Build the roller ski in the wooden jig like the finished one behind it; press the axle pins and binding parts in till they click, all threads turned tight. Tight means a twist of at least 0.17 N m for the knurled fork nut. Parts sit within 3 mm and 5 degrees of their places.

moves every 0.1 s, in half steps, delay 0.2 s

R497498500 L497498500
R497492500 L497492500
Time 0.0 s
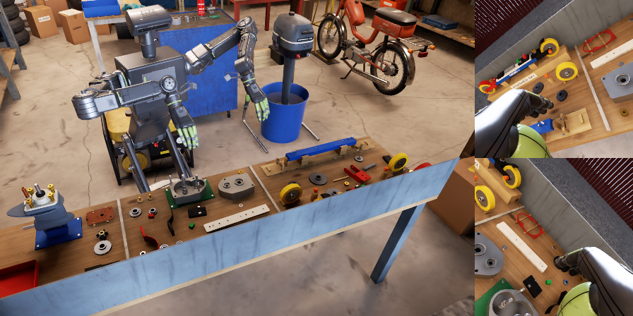C540 R457701523500600499558499419096t515488623i521606624m504606625r487607622l472604602e373656508 L526709583500600500441500580096t515512623i521394624m504394625r487393622l472396602e518642677

R497482500e500484500 L497480500e500484500
R497474500e500474500 L497472500e501472498
R497476500e500476500 L497476500e501474498
hold
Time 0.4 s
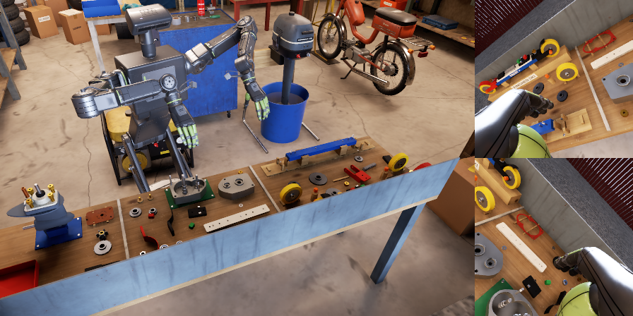C540 R457697523500600499558499419096t515488623i521606624m504606625r487607622l472604602e373652508 L526705583500600500441500580096t515512623i521394624m504394625r487393622l472396602e517639677

hold
hold
hold
hold
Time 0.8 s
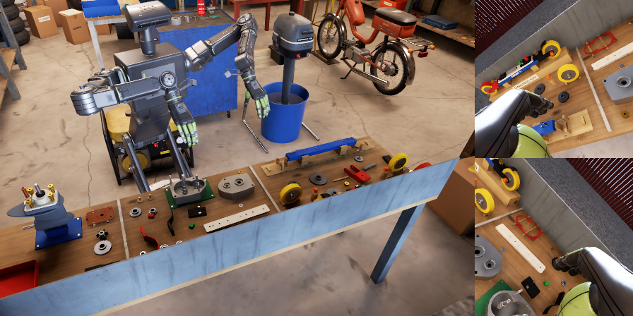C540 R457697523500600499558499419096t515488623i521606624m504606625r487607622l472604602e373651508 L526704583500600500441500580096t515512623i521394624m504394625r487393622l472396602e518638677

L497496500
R498500503503500500500
R498504509507502498500
R498508516515506497500e497504498
R499512524525508494500e494504498
R501514531532510492500e492508497
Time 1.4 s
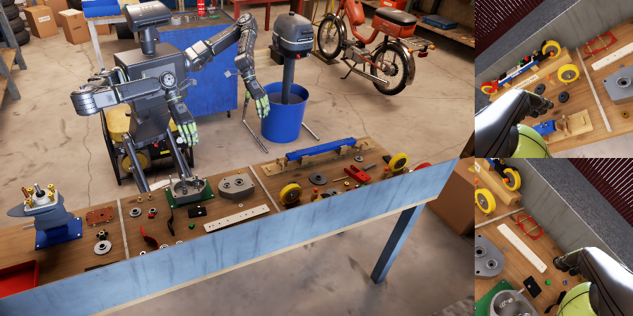C540 R457697524501600503557502418096t515488623i521606624m504606625r487607622l472604602e373652508 L526704583500600500441500580096t515512623i521394624m504394625r487393622l472396602e517637677

R501516538539514492500e492512497
R500514546546518493500e492514497
R502512552552522492500e488512496
R505506559560528491500e488516496
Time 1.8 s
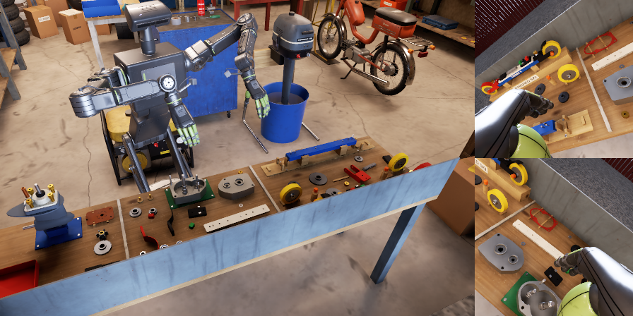C540 R458701532508596528551521416096t515488623i521606624m504606625r487607622l472604602e371654507 L526704583500600500441500580096t515512623i521394624m504394625r487393622l472396602e518637677

R507498563569534493500e488520496
R508488562575538495500e484522495
R513476558580544498500e484520495
R517464551587550502500e482520497
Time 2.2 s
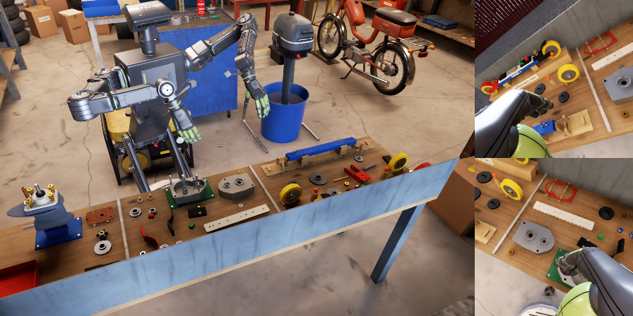C540 R461701547524572565535557425096t515488623i521606624m504606625r487607622l472604602e368658506 L526704583500600500441500580096t515512623i521394624m504394625r487393622l472396602e518637677

R521454541594554506500e478522496
R524446524598558510500e480524497
R529436505603562514500e477524497
R532432482606564516500e474526498
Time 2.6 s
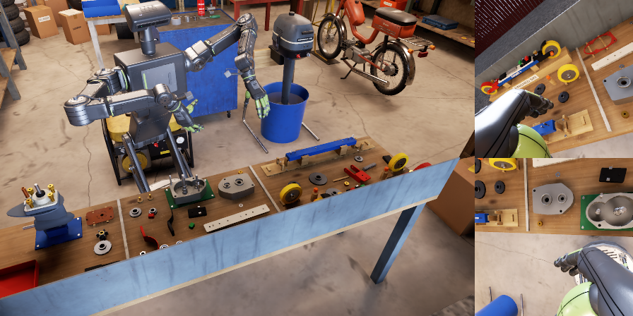C540 R466691558553521582511594469096t515488623i521606624m504606625r487607622l472604602e364662505 L526704583500600500441500580096t515512623i521394624m504394625r487393622l472396602e518637677

R534430456611564517500e471530498
R533432427613566517500e470530500
R529440396615566515500e469528501 Le500496497
R520448366614568512500e464528500
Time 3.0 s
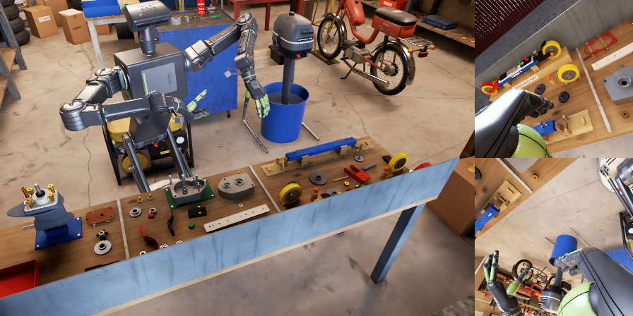C540 R475675550586475545502589546096t515488623i521606624m504606625r487607622l472604602e358667505 L526704583500600500441500580096t515512623i521394624m504394625r487393622l472396602e518637677

R505462340611570510500e462528503
R487476321608572505500e458524505
R467496308606574501500
R442518304601576500500
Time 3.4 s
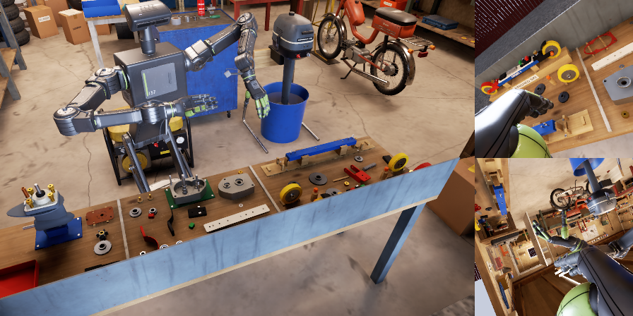C540 R479665517593476472534528590096t515488623i521606624m504606625r487607622l472604602e350672506 L526704583500600500441500580096t515512623i521394624m504394625r487393622l472396602e517637677

R419540311594574499500e456522511
R399556326590572498500e457524513
R384570350587572502500e459522514
R376580379584568502500
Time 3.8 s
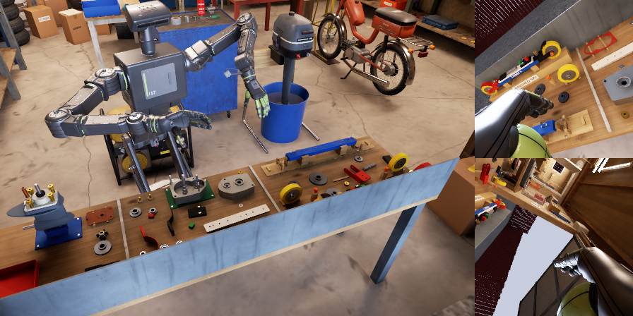C540 R465673473562518424577469555096t515488623i521606624m504606625r487607622l472604602e341676508 L526704583500600500441500580096t515512623i521394624m504394625r487393622l472396602e517637677

R374582411577562501500
R376582435573556503500e466510514
R382578460569552503500
R392572483564546502500
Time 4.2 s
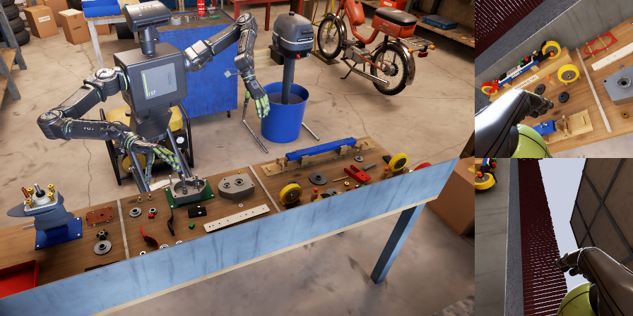C540 R437692449524567429589455488096t515488623i521606624m504606625r487607622l472604602e332679511 L525704583500600500441500580096t515512623i521394624m504394625r487393622l472396602e517637677

R403560498559540502500
R416550511553534503500e479502511
R428542518547530501500e481508511
R441534520540526501500
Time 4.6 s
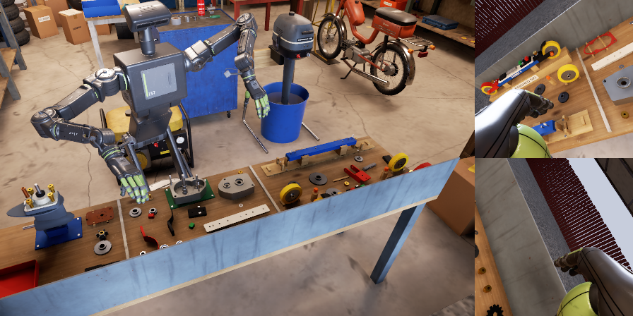C540 R414709447505593464577474443096t515488623i521606624m504606625r487607622l472604602e326679514 L525704583500600500441500580096t515512623i521394624m504394625r487393622l472396602e517637677

R450524519534520501500
R460516519527516501500
R471510518519512502500
R483506512513506503500
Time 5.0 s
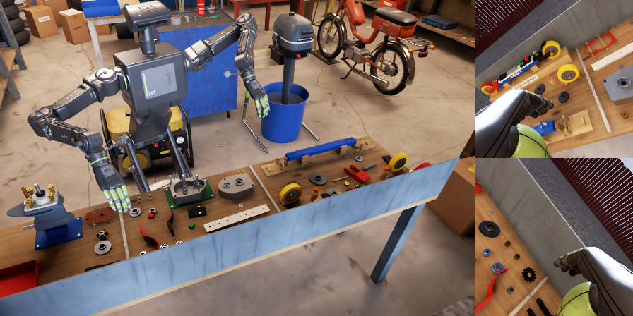C540 R401716452501600492566493425096t515488623i521606624m504606625r487607622l472604602e322679516 L525704583500600500441500580096t515512623i521394624m504394625r487393622l472396602e517637677

R492500507507502500500
R498498503
hold
hold
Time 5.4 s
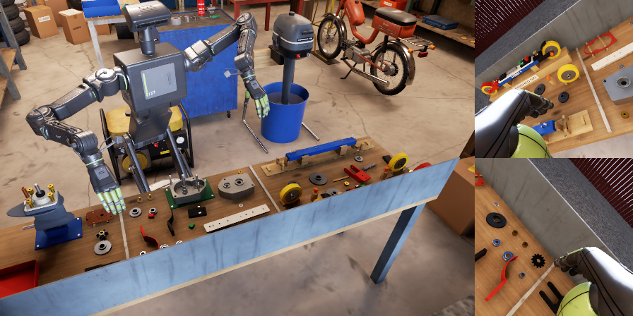C540 R398718454500600500562500422096t515488623i521606624m504606625r487607622l472604602e321679517 L525704583500600500441500580096t515512623i521394624m504394625r487393622l472396602e517637677

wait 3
R499494504
hold
hold
R499498502
hold
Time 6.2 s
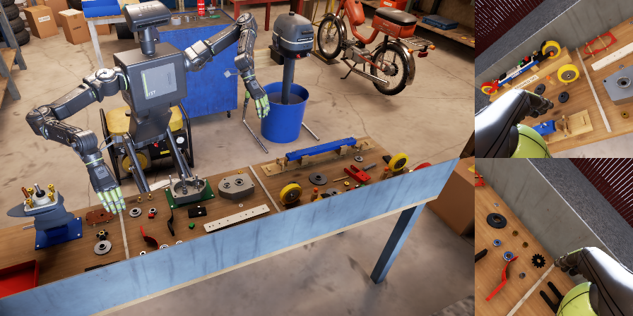C540 R398717454500600500562500422096t515488623i521606624m504606625r487607622l472604602e321679517 L525704583500600500441500580096t515512623i521394624m504394625r487393622l472396602e517637677

R499488502
R499464502
R500444503
R500440503
R500450503
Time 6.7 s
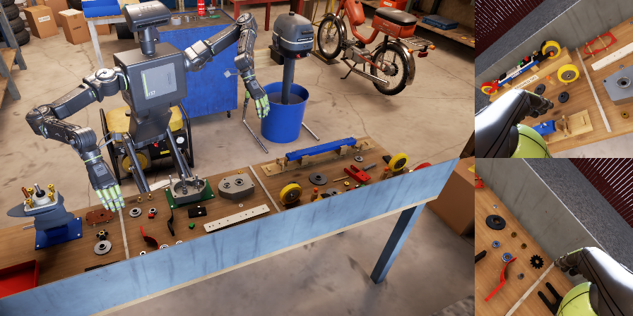C540 R398711454500600500562500422096t515488623i521606624m504606625r487607622l472604602e322677516 L525704583500600500441500580096t515512623i521394624m504394625r487393622l472396602e517637677

hold
R499490502
R499498502
hold
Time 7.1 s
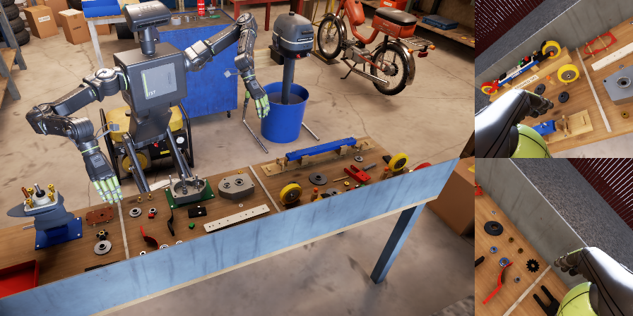C540 R398705454500600500562500422096t515488623i521606624m504606625r487607622l472604602e323676516 L525704583500600500441500580096t515512623i521394624m504394625r487393622l472396602e517637677

hold
Li501500500r500505501
Lm501500500r500528499l501515506
Li502500500m502500500r501560478l505546502
Lr502560452l507564478
Lr503537447l506549454
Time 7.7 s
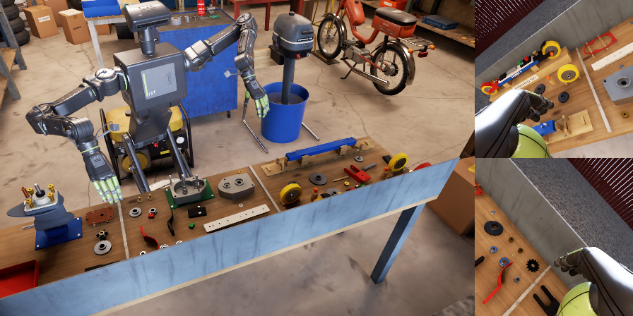C540 R398705454500600500562500422096t515488623i521606624m504606625r487607622l472604602e323676516 L525704583500600500441500580096t515512623i522395624m505394625r486423620l473413609e517637677

Lr502509465l503521458
Lr500500487l500501478
Ll500499493
Lr500500499l500499497
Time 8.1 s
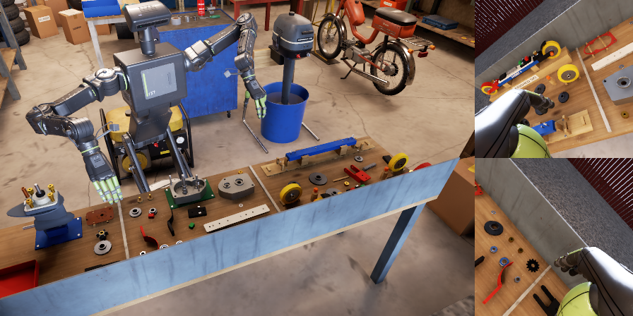C540 R398705454500600500562500422096t515488623i521606624m504606625r487607622l472604602e323676516 L525704583500600500441500580096t515512623i523394624m506394625r490460567l478462563e517637677

Ri501500500r500495501 Lr500500499l501500498
Rm501500500r500472499l501485506 Ll501500498
Ri502500500m502500500r501440477l505454502 Ll501500499
Rr502440452l507436478
Rr504464447l506451454
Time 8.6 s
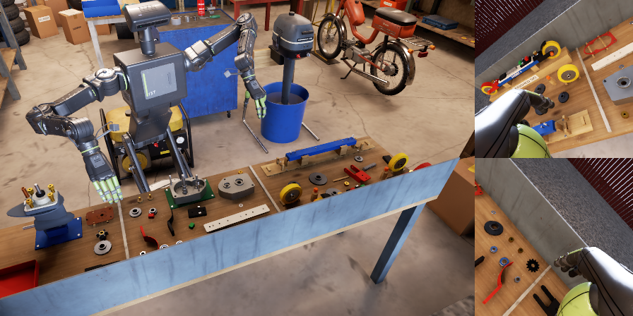C540 R398705454500600500562500422096t515488623i522606624m504606625r487590622l472596606e323676516 L525704583500600500441500580096t515512623i523394624m506394625r490460566l479461560e517637677

Rl504479458
Rr500500487l501498479
Rl500502494
Rr500500499l500501497 B500499499
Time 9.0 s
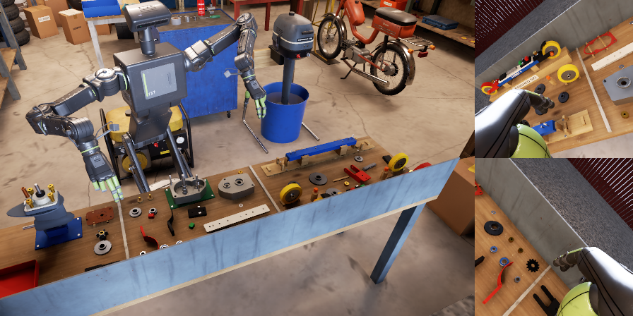C540 R398705454500600500562500422096t515488623i523606624m506606625r490540568l478538565e323676516 L525704583500600500441500580096t515512623i523394624m506394625r490460566l479461560e517637677

Rl500501497 B502494494
Rl501500498 B504485487
B506476479
B508467471
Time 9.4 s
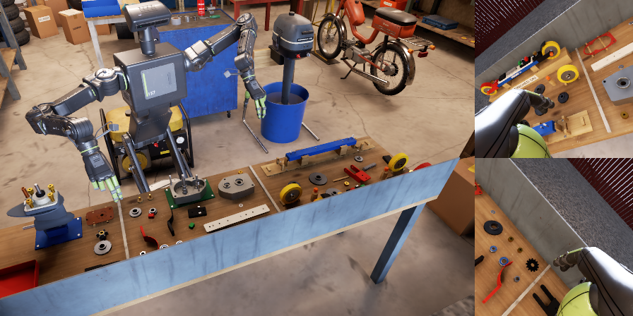C540 R396704454500600500561500421096t515488623i523606624m506606625r490540566l478539561e319676515 L524704581500600500442500581096t515512623i523394624m506394625r490460566l479461560e517637673

B510459464
B512453458
B512448454
B513443449
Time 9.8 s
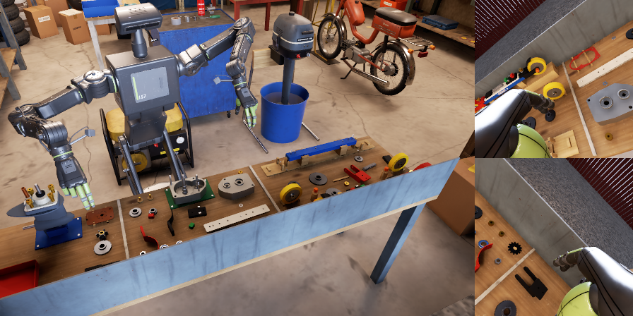C540 R369705443500600500554500416096t515488623i523606624m506606625r490540566l479539560e297676511 L509704557500600500449500586096t515512623i523394624m506394625r490460566l479461560e509637647

B513439446
B514437444
B514436443
B514436444
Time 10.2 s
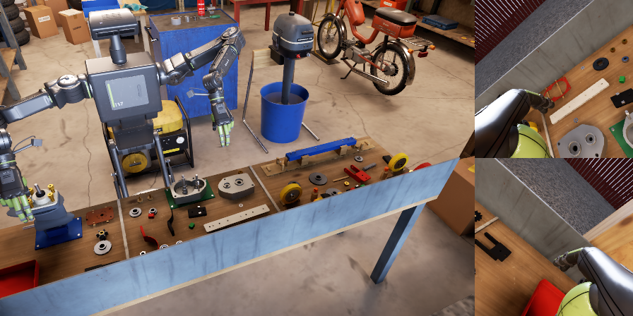C540 R324705431500600500540500408096t515488623i523606624m506606625r490540566l479539560e262676510 L480704522500600500463500593096t515512623i523394624m506394625r490460566l479461560e494637611

B514437445
B514441447
B513446451
B511451456
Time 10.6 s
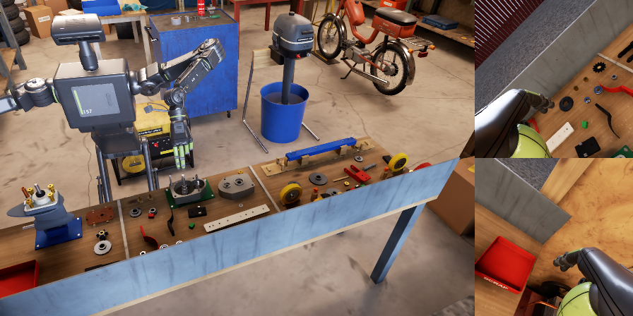C540 R272705426500600500524500403096t515488623i523606624m506606625r490540566l479539560e225676515 L442704490501600500480500598096t515512623i523394624m506394625r490460566l479461560e471637575

B510457462
B509464468
B507472475
B505480482
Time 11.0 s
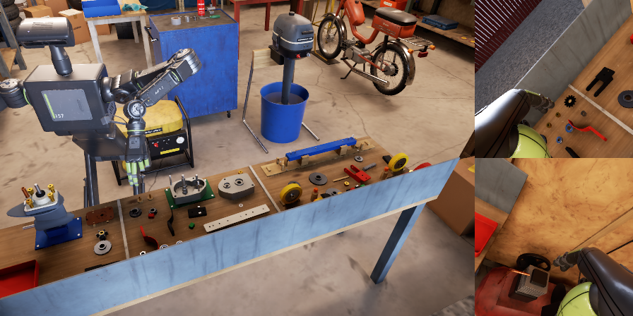C540 R234705429500600500511500401096t515488623i523606624m506606625r490540566l479539560e201676522 L410704471501600500492500600096t515512623i523394624m506394625r490460566l479461560e452637553

B503489490
hold
hold
B500500500
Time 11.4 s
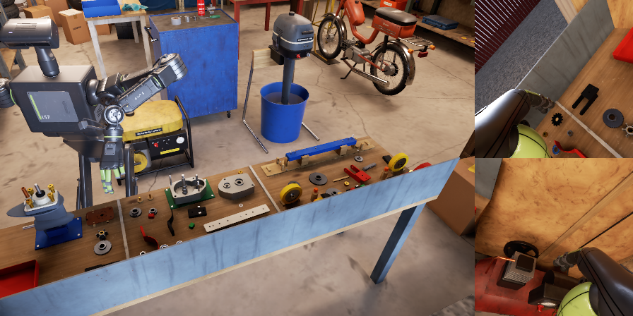C540 R220705431500600500507500400096t515488623i523606624m506606625r490540566l479539560e193676524 L398704464501600500497500600096t515512623i523394624m506394625r490460566l479461560e446638547

L503498500
L508496496497496500500
L528496494496488502500
L550498491495484504500
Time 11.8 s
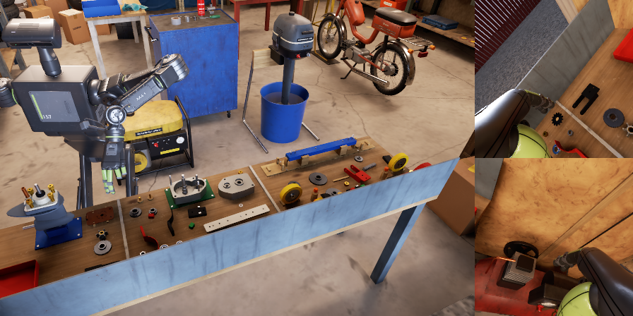C540 R221705431500600500507500400096t515488623i523606624m506606625r490540566l479539560e194676524 L399704464500600500497500600096t515512623i523394624m506394625r490460566l479461560e446638547

L569500490494480505500e518534526
L580506488493474510500e520544530
L587516489491470511500e521556531
L589530490494470511500e522572527
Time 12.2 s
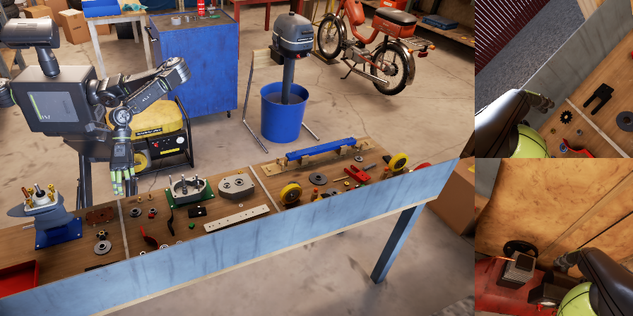C540 R220705431500600500507500400096t515488623i523606624m506606625r490540566l479539560e193676524 L410704462497600496483504599096t515512623i523394624m506394625r490460566l479461560e450646553

L586542490496470512500e520586520
L577560489499470514500e516596512
L559576485501472516500e510598497
L537590481503476515500e501606483
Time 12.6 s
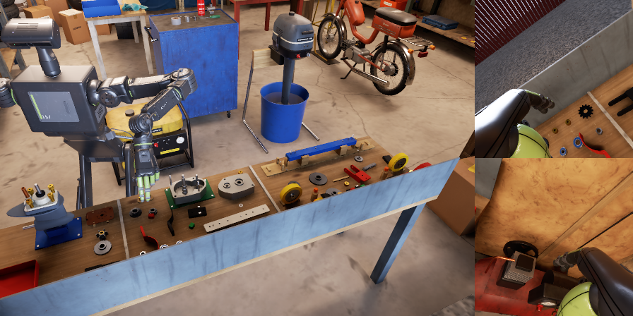C540 R221705431500600500507500400096t515488623i523606624m506606625r490540566l479539560e193676524 L429712459489599490461505592096t515512623i523394624m506394625r490460566l479461560e454664558

L512600474506482515500e492610468
L482598461506488512500e481608450
L455598453510494507500e472596435
L432588445509500505500e463582421
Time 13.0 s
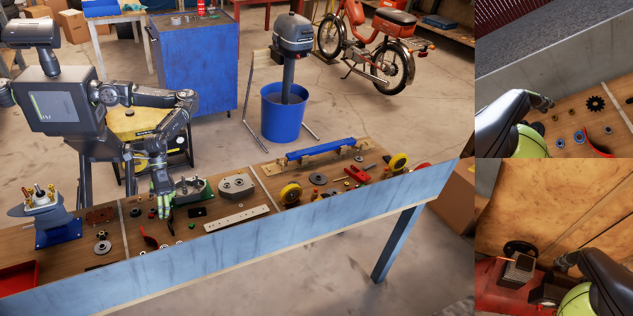C540 R221705431500600500507500400096t515488623i523606624m506606625r490540566l479539560e193676524 L434733453478597491447496585096t515512623i523394624m506394625r490460566l479461560e452687551

L414574438507506500500e456568413
L404560438508510496500e450552408
L399542437505514491500e444536406
L398526439503516487500e441522409
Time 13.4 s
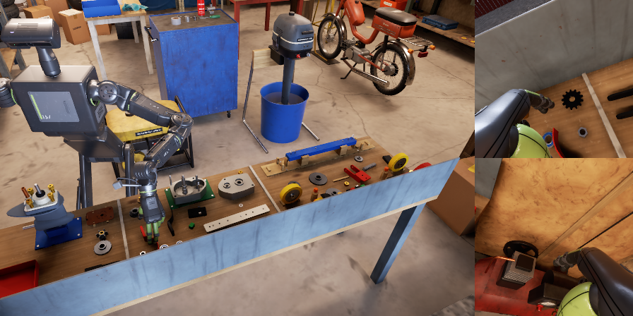C540 R221705431500600500507500400096t515488623i523606624m506606625r490540566l479539560e193676524 L419751441476597498449489585096t515512623i523394624m506394625r490460566l479461560e443702533

L403512443499516484500e440512414
L412500447498516483500e444500422
L423492456498514483500e449492432
L437486464495512484500e454490445
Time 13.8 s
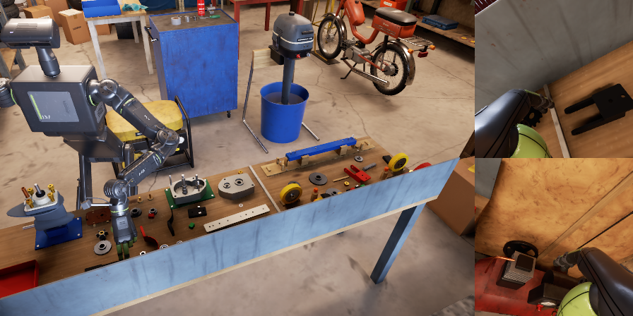C540 R220705431500600500507500400096t515488623i523606624m506606625r490540566l479539560e193676524 L398757427486599503458492590096t515512623i523394624m506394625r490460566l479461560e431704514

L452486471495510486500e462492458
L466488479496508489500e470490467
L477490487498504493500e482492481
L491494495498502496500e490496490
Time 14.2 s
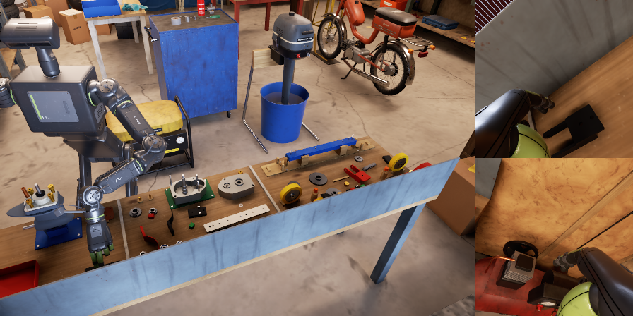C540 R220705431500600500507500400096t515488623i523606624m506606625r490540566l479539560e193676525 L385754419498600501465498594096t515512623i523394624m506394625r490460566l479461560e423702504

hold
hold
hold
hold
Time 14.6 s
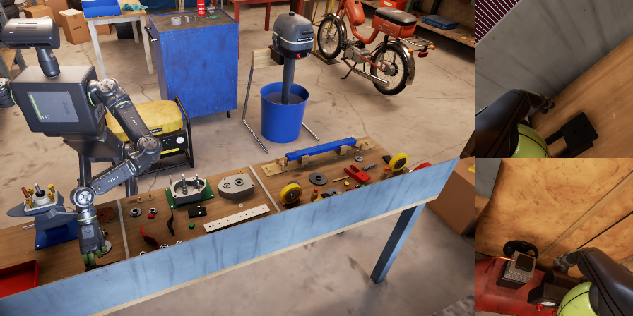C540 R220705431500600500507500400096t515488623i523606624m506606625r490540566l479539560e193676525 L383754418501600500467500594096t515512623i523394624m506394625r490460566l479461560e422702503

L502496504
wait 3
Rt500511501i501485501m500488500 Lt500489501i501515501m500512500
hold
Rt500513501i500487500m500488500 Lt500487501i500513500m500512500
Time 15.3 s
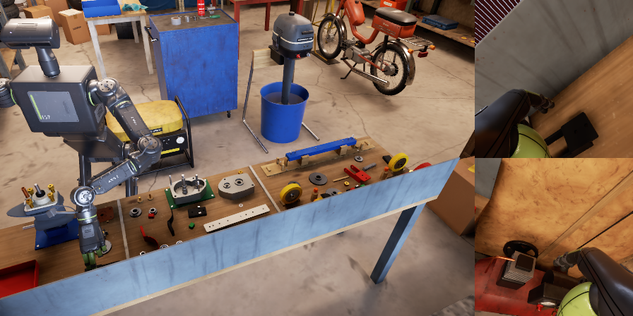C540 R220705431500600500507500400096t515488623i523605624m506606625r490540566l479539560e193676525 L383753418501600500467500594096t515512623i523395624m506394625r490460566l479461560e422702503

Rt500512500i500489500m500488500 Lt500490500m500510500
Rt500513500i500490500m500488500 Lt500494500i500503500m500505500
Rt500511500i500495500m500488500 Lt500495500m500505500
Rt500504500i500496500m500495500 Lt500488500i500508500m500505499r500500499l500500499
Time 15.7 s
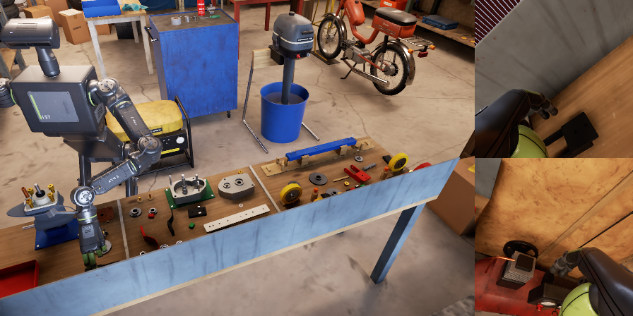C540 R220705431500600500507500400068t515504624i524586625m506589625r490540566l479539560e193676525 L383753418501600500467500594072t515497624i523411625m506410625r490460566l479461560e422702503

Rt500499500i500499500m501500500 Lt500499500i500501500m500501500r500499500l501500500
Rt501512499i499492500m500495499r500500499l500500498 Lt500501500r500499500l501500500
Rt500502500i500499500m500498500r500500499l500500499 Lm500499500r500500501
Rt501516498i499492499m500491498r500500498l500500499
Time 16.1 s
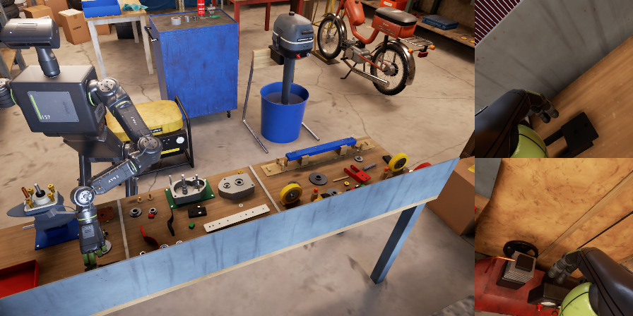C540 R220705431500600500507500400056t515510624i524581625m506582625r490540566l479539560e193676525 L383753418501600500467500594061t515490625i524415625m506414625r490460566l479461559e422702503

Rt499496500i500503500m500501500r500500501l500500501
Rr500500501
hold
hold
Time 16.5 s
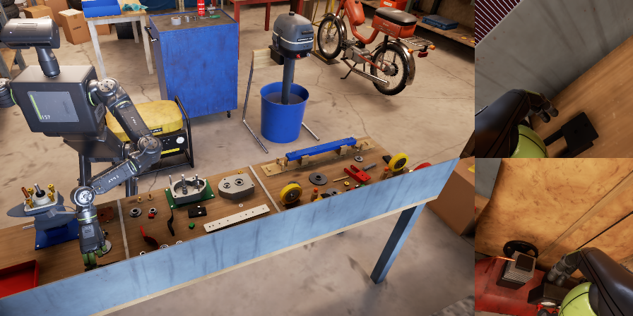C540 R220705431500600500507500400042t516519624i523577625m506577624r490540566l478539559e193676525 L383753418501600500467500594065t515494624i524413625m506413625r490460566l479461560e422702503

hold
hold
L506522495
L513546487
L515562487
